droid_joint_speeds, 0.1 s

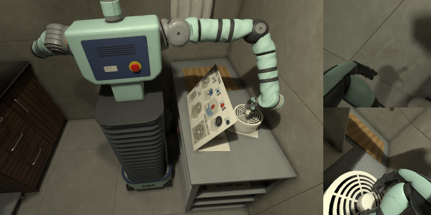R joints -22 94 -103 83 66 87 -6, -107 -624 126, -1 0 -100, 95 -30 -1, 44, tips 13 11 105, 20 67 106, 5 68 106. L joints 43 57 -47 133 70 -109 107, 413 176 271, 0 0 -100, -100 0 0, 81, tips 13 10 103, 18 -89 104, 3 -89 105. Torso joints 317. Base. Camera -646 -131 817, 67 -2 -74, -9 -100 -4

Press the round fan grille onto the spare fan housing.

[-0.12, 0.38, -0.03, 0.32, -0.19, 0.20, -0.04, 0.31, 0.000, 0.000, 0.000, 0.000, 0.000, 0.000, 0.000, 0.000, 0.000, 0.00, 0.00, 0.00, 0.00, 0.00, -0.01, 0.01, 0.00, 0.000, 0.000, 0.000, 0.000, 0.000, 0.000, 0.000, 0.000, 0.000, 0.000, 0.000, 0.000, 0.00]
